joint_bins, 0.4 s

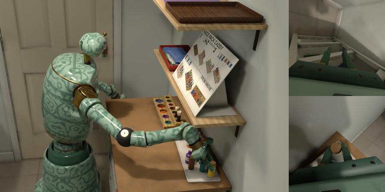R joints 77 53 -40 59 63 -76 -128, 711 -602 858, 57 -35 -74, -54 -84 -1, 29. L joints -11 54 -14 127 28 -64 -24, 410 333 622, 57 0 -83, 83 0 57, 35. Torso joints 173. Base. Camera 154 -1751 1896, 16 86 -48, 99 -16 4

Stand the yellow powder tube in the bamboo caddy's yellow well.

93 170 136 192 151 123 150 56 128 128 128 128 128 128 128 81 128 128 128 128
